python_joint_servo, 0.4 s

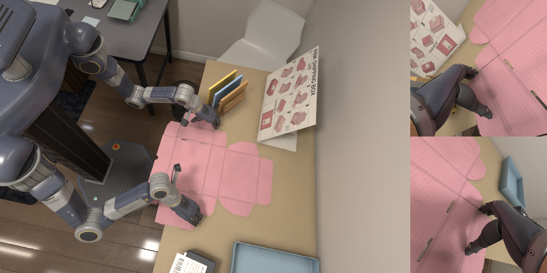R joints 35 36 -59 98 6 -94 31, 515 -198 799, -12 -16 -98, 99 -14 -10, 96, tips 15 -12 123, 21 105 124, 4 106 125, -13 107 122, -28 104 102. L joints 20 24 -27 100 2 -90 5, 515 211 798, -9 11 -99, -100 0 9, 96, tips 15 12 123, 21 -106 124, 4 -106 125, -13 -107 122, -28 -104 102. Torso joints 507. Base. Camera 550 -302 1753, -2 42 -91, 98 19 7
right.servo_j([0.607, 0.625, -1.027, 1.705, 0.107, -1.641, 0.538])
right.gripper.move(0.096)
right.move_thumb(0.015, -0.012, 0.123)
right.move_index(0.021, 0.105, 0.124)
right.move_middle(0.004, 0.106, 0.125)
right.move_ring(-0.013, 0.107, 0.122)
right.move_little(-0.028, 0.104, 0.102)
left.servo_j([0.352, 0.417, -0.465, 1.740, 0.030, -1.566, 0.095])
left.gripper.move(0.096)
left.move_thumb(0.015, 0.012, 0.123)
left.move_index(0.021, -0.106, 0.124)
left.move_middle(0.004, -0.106, 0.125)
left.move_ring(-0.013, -0.107, 0.122)
left.move_little(-0.028, -0.104, 0.102)
torso.move(0.507)
base.move(0.000, 0.000, 0.000)

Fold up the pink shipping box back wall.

right.servo_j([0.578, 0.734, -0.931, 1.725, 0.256, -1.735, 0.530])
right.move_index(0.021, 0.106, 0.124)
right.move_middle(0.004, 0.105, 0.126)
left.servo_j([0.343, 0.512, -0.493, 1.787, 0.092, -1.694, 0.095])
left.move_middle(0.004, -0.103, 0.126)
base.move(0.000, 0.000, 0.001)
